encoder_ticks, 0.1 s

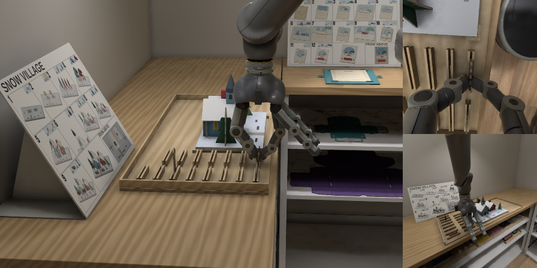R joints -60 51 -48 118 -106 -47 -14, 498 159 46, 0 0 -100, -100 6 0, 0, tips 0 -12 176, 30 124 157, 0 11 179, -30 123 158. Torso joints 798. Base. Camera 524 1552 531, 7 -95 -31, -100 -7 -2
1362,2627,1503,3393,843,1511,1891,0,0,-12,176,30,124,157,0,11,179,-30,123,158,798,0,0,2048

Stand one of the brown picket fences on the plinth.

1355,2615,1491,3396,831,1501,1904,0,0,11,162,30,116,164,0,-26,155,-30,118,163,798,0,0,2048
